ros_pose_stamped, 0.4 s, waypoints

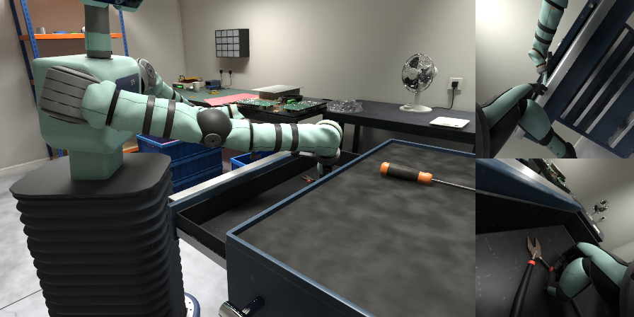R 662 -24 849, 0 0 -100, 44 90 0, 0, tips 16 30 90, 16 46 91, 5 37 53. L 496 121 889, 40 -22 -89, -58 69 -43, 81, tips 12 31 89, 17 -110 89, 3 -111 91. Camera 425 -878 1261, -2 94 -35, 100 1 -3
right_pose: {position: {x: 0.6618, y: -0.0237, z: 0.8491}, orientation: {x: -0.226, y: -0.974, z: 0.000, w: 0.002}}
right_gripper: {position: 0.0000}
right_thumb: {thumb_x: 0.0162, thumb_y: 0.0296, thumb_z: 0.0899}
right_index: {index_x: 0.0158, index_y: 0.0456, index_z: 0.0908}
right_middle: {middle_x: 0.0051, middle_y: 0.0374, middle_z: 0.0532}
left_pose: {position: {x: 0.4963, y: 0.1208, z: 0.8888}, orientation: {x: -0.351, y: 0.907, z: -0.177, w: 0.150}}
left_gripper: {position: 0.0806}
left_thumb: {thumb_x: 0.0124, thumb_y: 0.0312, thumb_z: 0.0894}
left_index: {index_x: 0.0174, index_y: -0.1103, index_z: 0.0895}
left_middle: {middle_x: 0.0030, middle_y: -0.1107, middle_z: 0.0908}

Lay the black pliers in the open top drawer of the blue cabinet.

right_pose: {position: {x: 0.6621, y: -0.0239, z: 0.8486}, orientation: {x: -0.227, y: -0.974, z: 0.000, w: 0.001}}
right_thumb: {thumb_x: 0.0183, thumb_y: 0.0460, thumb_z: 0.0806}
right_index: {index_x: 0.0190, index_y: 0.0299, index_z: 0.0787}
right_middle: {middle_x: 0.0050, middle_y: 0.0369, middle_z: 0.0539}
left_pose: {position: {x: 0.4976, y: 0.1194, z: 0.8892}, orientation: {x: -0.351, y: 0.907, z: -0.177, w: 0.150}}
left_thumb: {thumb_x: 0.0124, thumb_y: 0.0314, thumb_z: 0.0892}
left_index: {index_x: 0.0182, index_y: -0.1111, index_z: 0.0888}
left_middle: {middle_x: 0.0031, middle_y: -0.1104, middle_z: 0.0917}
